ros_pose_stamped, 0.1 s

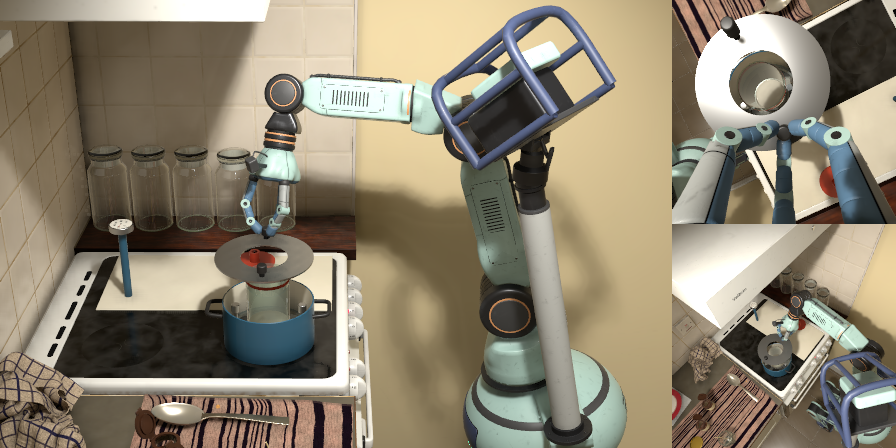R 451 42 1098, 15 38 -91, 56 -80 -24, 12, tips 0 -14 146, 13 7 145, -11 6 145. Base. Camera 330 1654 1898, -1 -90 -44, -100 0 0
pose: {position: {x: 0.4505, y: 0.0422, z: 1.0980}, orientation: {x: -0.939, y: -0.274, z: -0.127, w: 0.164}}
gripper: {position: 0.0117}
thumb: {thumb_x: 0.0000, thumb_y: -0.0142, thumb_z: 0.1457}
index: {index_x: 0.0130, index_y: 0.0067, index_z: 0.1454}
middle: {middle_x: -0.0110, middle_y: 0.0064, middle_z: 0.1445}
base: {forward: 0.0000, left: 0.0000, turn_left: 0.000}

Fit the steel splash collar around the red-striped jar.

pose: {position: {x: 0.4453, y: 0.0484, z: 1.0992}, orientation: {x: -0.939, y: -0.274, z: -0.127, w: 0.168}}
gripper: {position: 0.0000}
thumb: {thumb_x: 0.0000, thumb_y: 0.0052, thumb_z: 0.1343}
index: {index_x: -0.0116, index_y: -0.0079, index_z: 0.1271}
middle: {middle_x: 0.0092, middle_y: -0.0067, middle_z: 0.1312}
base: {forward: -0.0002, left: 0.0000, turn_left: 0.000}
